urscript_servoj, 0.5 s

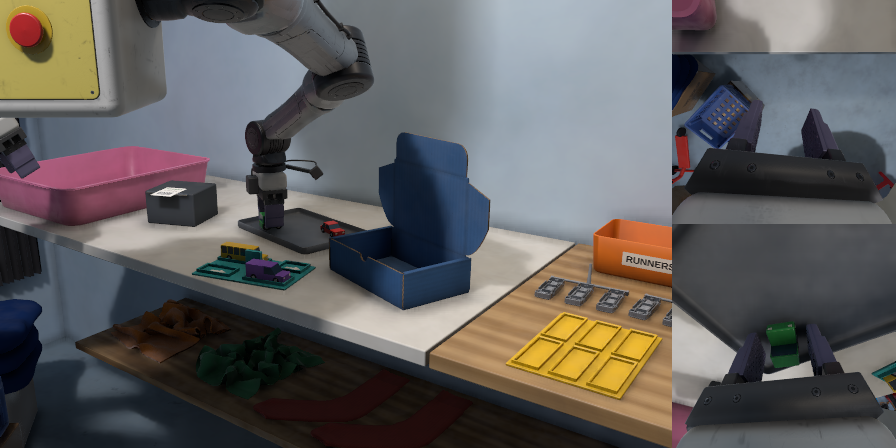R joints 70 23 -105 60 84 -61 -71, 608 -195 28, 1 0 -100, -93 -37 -1, 53. L joints 52 65 -76 131 55 -62 23, 403 227 183, 30 -30 -91, -71 -71 0, 50. Torso joints 412. Base. Camera -795 -414 431, 96 5 -28, 5 -100 -1
servoj([1.2219, 0.4094, -1.8348, 1.0485, 1.4715, -1.0606, -1.2392]) # right
rq_move(111) # right
servoj([0.9050, 1.1334, -1.3191, 2.2930, 0.9583, -1.0779, 0.4060]) # left
rq_move(118) # left
set_torso([0.412])
set_base([0.000, 0.000, 0.0000])

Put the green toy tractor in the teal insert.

servoj([1.2222, 0.4087, -1.8346, 1.0473, 1.4720, -1.0615, -1.2393]) # right
rq_move(195) # right
set_base([0.000, 0.000, 0.0001])
